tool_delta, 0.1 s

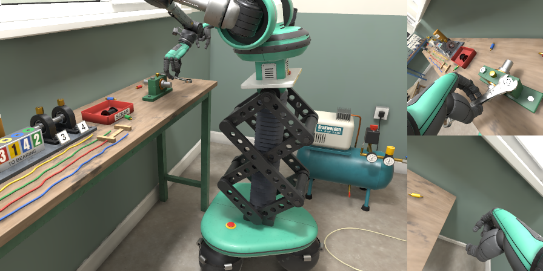R -5 262 1773, -5 100 3, -85 -6 52, 17, tips 15 24 125, 15 69 125, 6 44 75, -10 40 66, -21 39 60. L -126 331 1389, 2 100 0, 74 -2 68, 12, tips 15 -32 124, 24 -59 125, 6 -59 125, -10 -43 56, -22 -42 51. Base. Camera 1227, 0 40 92, 100 -1 0

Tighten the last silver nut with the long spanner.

R500500500500500500499t500500499i500500500m500500500r500500500l500500500 L501492500500500510488t503476491i498511496m500511495r500501501l500500500
